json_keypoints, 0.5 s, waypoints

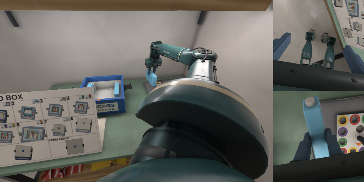R 338 -736 941, 16 -17 -97, -68 -74 2, 30. L 469 103 1190, 0 0 -100, 0 -100 0, 110. Base. Head -59 38. Camera 74 -74 1309, 41 -68 -61, -86 -51 0
{"right": {"points": [318.5, -715.2, 1057.7, 354.3, -717.5, 940.6, 320.7, -754.2, 941.6]}, "left": {"points": [469.4, 102.7, 1310.0, 469.4, 37.8, 1189.9, 469.4, 167.8, 1190.0]}, "base": [0.0, 0.0, 0.000], "head": [-1.031, 0.660]}

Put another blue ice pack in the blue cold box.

{"right": {"points": [415.1, -640.9, 1134.1, 445.5, -624.9, 1017.2, 439.1, -666.2, 1017.4]}, "left": {"points": [469.5, 103.0, 1309.8, 469.5, 38.0, 1189.8, 469.5, 168.0, 1189.8]}, "base": [0.0, 0.1, 0.000]}
